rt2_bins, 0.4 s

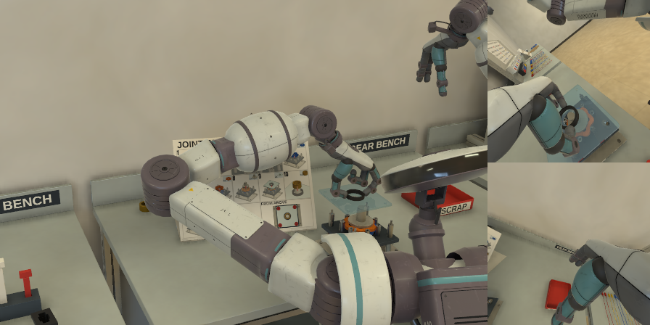R 720 -222 458, 0 0 -100, 100 0 0, 119, tips 21 -13 152, 30 130 154, 6 130 155. L 585 26 176, 0 -1 -100, -11 99 -1, 29, tips 24 -25 134, 24 -92 136, 9 -56 78. Base. Camera -960 575 959, 91 -14 -39, -14 -99 2

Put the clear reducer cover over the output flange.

0 128 128 128 128 128 128 0 128 128 128 128 128 128 128 128 128 132 113 112 128 128 128 226 128 128 128 128 128 128 128 128 128 128 128 128
